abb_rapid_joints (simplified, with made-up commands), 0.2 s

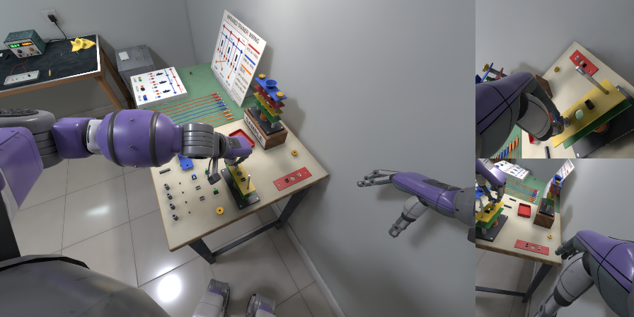R joints 17 93 -31 133 67 -33 28, 329 -249 201, -8 16 -98, 91 42 0, 96, tips 15 -12 123, 21 106 124, 4 106 125, -13 107 122. L joints 65 53 -85 120 28 -52 30, 411 114 118, 19 16 -97, -68 74 -1, 2, tips 15 -34 124, 16 -57 126, 7 -45 63, -10 -43 56. Torso joints 523. Base. Camera 93 20 606, 56 16 -82, 27 -96 0
T_ROB_R: MoveAbsJ [17.1,92.5,-30.6,132.7,66.9,-32.7,27.9], v10, fine, tool0;
T_ROB_R: g_MoveTo 96.0;
T_ROB_R: Set_thumb [15.0,-12.1,123.1];
T_ROB_R: Set_index [21.1,105.7,124.2];
T_ROB_R: Set_middle [4.0,106.3,125.3];
T_ROB_R: Set_ring [-12.5,106.7,121.6];
T_ROB_L: MoveAbsJ [65.4,53.0,-85.2,120.4,28.0,-51.9,30.1], v10, fine, tool0;
T_ROB_L: g_MoveTo 2.3;
T_ROB_L: Set_thumb [14.6,-33.8,123.9];
T_ROB_L: Set_index [16.2,-57.1,125.7];
T_ROB_L: Set_middle [6.7,-45.1,62.6];
T_ROB_L: Set_ring [-9.8,-42.6,56.2];
Set_torso [523.4];
Set_base [0.0,0.0,0.0];

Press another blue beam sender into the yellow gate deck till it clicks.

T_ROB_R: MoveAbsJ [17.1,92.6,-30.6,132.7,66.9,-32.6,27.9], v10, fine, tool0;
T_ROB_R: Set_thumb [14.9,-12.0,123.1];
T_ROB_R: Set_index [21.1,105.6,124.3];
T_ROB_R: Set_ring [-12.6,106.7,121.6];
T_ROB_L: MoveAbsJ [64.1,52.8,-84.9,120.4,26.1,-52.0,31.8], v30, fine, tool0;
T_ROB_L: g_MoveTo 0.6;
T_ROB_L: Set_thumb [18.9,-49.8,117.9];
T_ROB_L: Set_index [18.9,-41.1,119.4];
T_ROB_L: Set_middle [6.7,-45.1,62.5];
T_ROB_L: Set_ring [-9.8,-42.7,56.1];
Set_base [-0.1,0.0,0.0];
